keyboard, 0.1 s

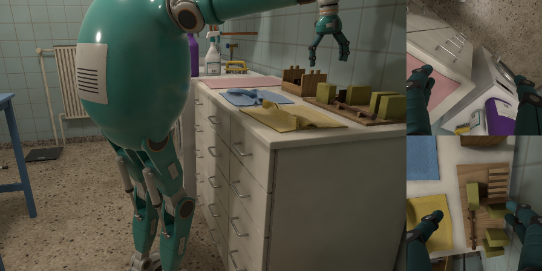R 441 106 1089, 12 99 3, 97 -13 22, 101, tips 0 -60 146, 12 59 147, -12 59 147. L -171 102 1601, 9 99 11, -77 0 64, 126, tips 0 75 145, 12 -74 147, -12 -74 147. Base. Camera 1133, 0 34 94, 100 1 0

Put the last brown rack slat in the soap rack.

R> d10 f4 s2 e1 x2 thumb 0 3 0 index 0 -2 0 middle 0 -2 0
